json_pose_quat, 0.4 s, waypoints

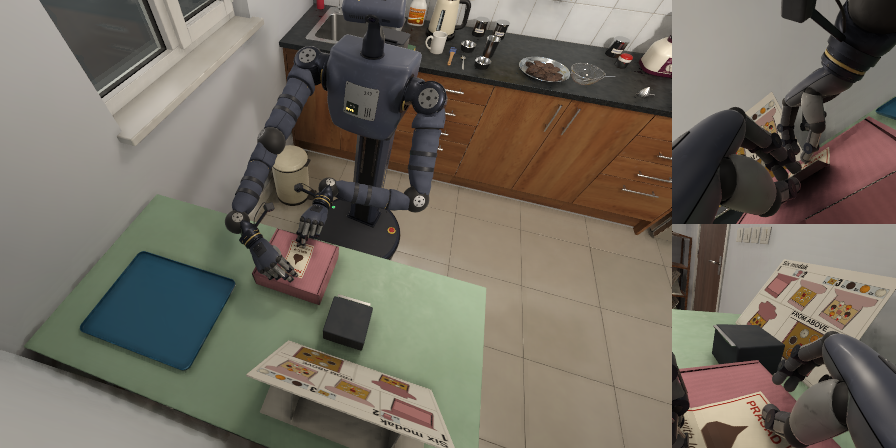R 710 52 93, -7 63 -77, 58 66 48, 23, tips 20 31 123, 23 68 125, 6 69 125, -10 40 66, -22 39 60. L 607 32 99, 76 11 -64, -63 -9 -77, 0, tips 15 -36 124, 24 -51 125, 6 -52 125, -10 -43 58, -22 -41 52. Base. Camera 1063 366 970, -53 -25 -81, -45 89 2
{"right": {"position": [0.710, 0.052, 0.093], "rotation": [0.135, -0.274, -0.900, -0.310], "gripper": 0.023, "thumb": [0.020, 0.031, 0.123], "index": [0.023, 0.068, 0.125], "middle": [0.006, 0.069, 0.125], "ring": [-0.010, 0.040, 0.066], "little": [-0.022, 0.039, 0.060]}, "left": {"position": [0.607, 0.032, 0.099], "rotation": [0.320, -0.683, 0.594, -0.279], "gripper": 0.000, "thumb": [0.015, -0.036, 0.124], "index": [0.024, -0.051, 0.125], "middle": [0.006, -0.052, 0.125], "ring": [-0.010, -0.043, 0.058], "little": [-0.022, -0.041, 0.052]}, "base": [0.000, 0.000, 0.000]}

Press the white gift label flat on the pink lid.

{"right": {"position": [0.713, 0.055, 0.083], "rotation": [0.135, -0.273, -0.901, -0.308], "gripper": 0.038, "thumb": [0.007, 0.015, 0.125], "index": [0.023, 0.068, 0.126], "little": [-0.021, 0.039, 0.060]}, "left": {"position": [0.598, 0.029, 0.105], "rotation": [0.246, -0.712, 0.621, -0.216], "gripper": 0.020, "thumb": [0.015, -0.027, 0.123], "index": [0.024, -0.063, 0.125], "middle": [0.006, -0.062, 0.125], "ring": [-0.010, -0.041, 0.061], "little": [-0.022, -0.040, 0.056]}}
